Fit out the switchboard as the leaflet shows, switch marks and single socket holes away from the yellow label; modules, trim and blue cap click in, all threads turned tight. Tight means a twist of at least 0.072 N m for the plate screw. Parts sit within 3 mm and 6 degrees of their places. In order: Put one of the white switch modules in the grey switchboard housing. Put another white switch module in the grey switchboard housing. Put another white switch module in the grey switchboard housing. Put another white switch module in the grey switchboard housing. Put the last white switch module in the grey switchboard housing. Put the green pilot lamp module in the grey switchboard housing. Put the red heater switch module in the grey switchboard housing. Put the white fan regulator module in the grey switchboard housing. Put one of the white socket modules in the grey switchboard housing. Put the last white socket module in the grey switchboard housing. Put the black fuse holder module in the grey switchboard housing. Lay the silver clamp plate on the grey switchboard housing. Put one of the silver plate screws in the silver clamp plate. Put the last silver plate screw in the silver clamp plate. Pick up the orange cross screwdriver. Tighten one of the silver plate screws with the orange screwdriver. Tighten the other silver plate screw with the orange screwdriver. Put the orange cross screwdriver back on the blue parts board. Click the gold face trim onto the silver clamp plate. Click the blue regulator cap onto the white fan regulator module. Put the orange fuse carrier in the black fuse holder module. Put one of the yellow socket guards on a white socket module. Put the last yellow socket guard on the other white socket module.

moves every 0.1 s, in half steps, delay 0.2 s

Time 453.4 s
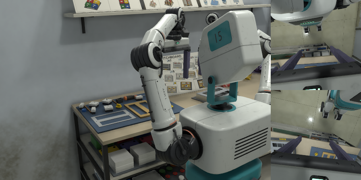C518 R595586580500600500415500448128e652551544 L538577519500600500415500448128e509539456

hold
R500496500 L500496500
R500488500e500488500 L500488500e500488500
R500478500e502476501 L500478500e498474499
R500466500e502464501 L500466500e498464499
R500458500e498458499 L500456500e500460500
R500448500e494456498 L500448500e503458503
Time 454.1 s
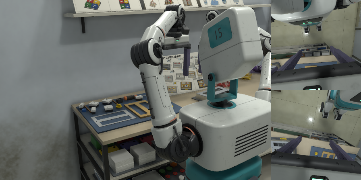C518 R595581580500600500415500448128e652546544 L538572519500600500415500448128e509534456

R500448500e496456499 L500450500e503458503
R500456500e498458499 L500458500e500458500
R500460500e500460500 L500460500e500458500
R500460500e500460500 L500458500e500460500
R500458500e500460500 L500458500e500460500
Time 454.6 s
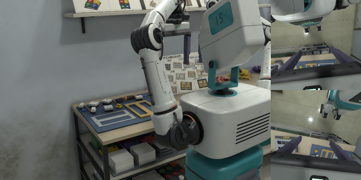C518 R595568580500600500415500448128e651534544 L538560519500600500415500448128e509523457

R500462500e500460500 L500462500e500460500
R500462500e500460500 L500462500e500460500
R500462500e502460501 L500462500e500460500
R500460500e500460500 L500462500e500460500
R500462500e500460500 L500462500e500460500
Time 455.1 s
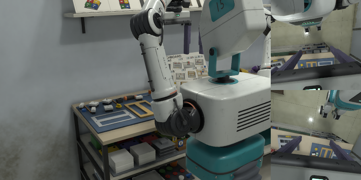C518 R595557580500600500415500448128e651523544 L538548519500600500415500448128e509512457

R500460500e500460500 L500458500e500460500
R500460500e500460500 L500458500e500460500
R500462500e500460500 L500462500e500460500
R500460500e500460500 L499462502e500460500
R500462500e502460501 L500464500e498460499
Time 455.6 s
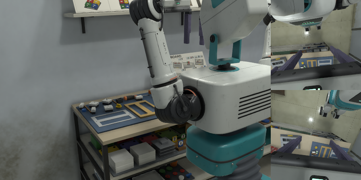C518 R595546580500600500415500448128e651512544 L538538519500600500415500448128e509501457

R500472500e506462502 L500472500e495460496
R500484500e506474502 L500482500e497472497
hold
hold
hold
